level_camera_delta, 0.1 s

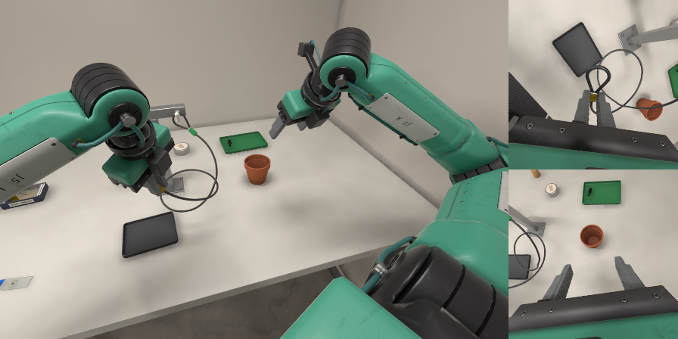R 79 263 509, -30 82 49, 86 0 51, 70. L -189 314 368, -4 95 31, 37 -28 89, 12. Base. Head -42 37. Camera 501, 0 60 80, 100 0 0

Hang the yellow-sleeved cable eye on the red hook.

R500500500 L485484505503517509488
